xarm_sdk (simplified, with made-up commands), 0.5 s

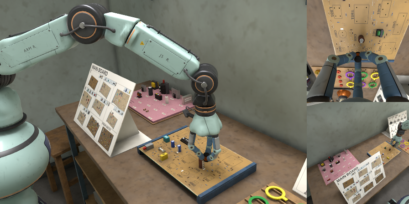R 492 -422 101, 0 1 -100, 89 -46 0, 10, tips 0 -13 146, 12 6 146, -11 7 146. Base. Camera 3 -1005 626, 44 80 -40, 85 -52 -9
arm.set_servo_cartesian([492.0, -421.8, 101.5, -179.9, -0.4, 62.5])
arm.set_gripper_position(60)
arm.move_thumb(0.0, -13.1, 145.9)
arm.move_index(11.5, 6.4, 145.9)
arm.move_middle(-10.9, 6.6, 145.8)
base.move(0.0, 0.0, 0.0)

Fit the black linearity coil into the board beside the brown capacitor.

arm.set_servo_cartesian([486.6, -443.0, 65.8, -180.5, -0.1, 62.5])
arm.set_gripper_position(0)
arm.move_thumb(0.0, -4.3, 141.6)
arm.move_index(1.3, -1.1, 139.9)
arm.move_middle(-0.9, 0.7, 140.1)
base.move(0.0, 0.1, 0.0)
